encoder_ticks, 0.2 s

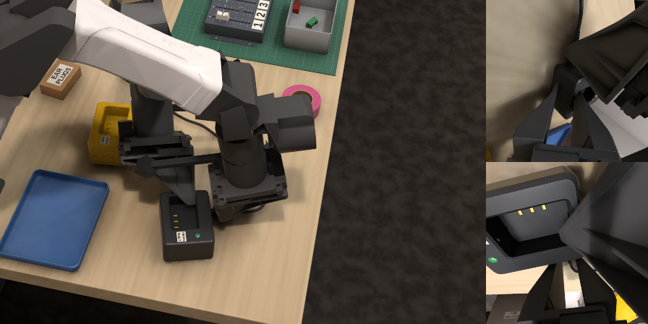R joints 15 26 96 49 86 -4, 416 -191 18, 14 12 -98, -34 94 7, 19. L joints 60 36 93 9 83 -96, 367 -188 34, 23 -64 -73, 27 -68 68, 25. Camera 516 -834 923, -8 63 -77, 98 19 6
2223,2339,3141,2601,3021,2007,19,2731,2457,3101,2148,2992,954,25

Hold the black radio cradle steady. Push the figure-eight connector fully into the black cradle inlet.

2223,2339,3142,2602,3022,2007,9,2731,2457,3101,2148,2991,954,24
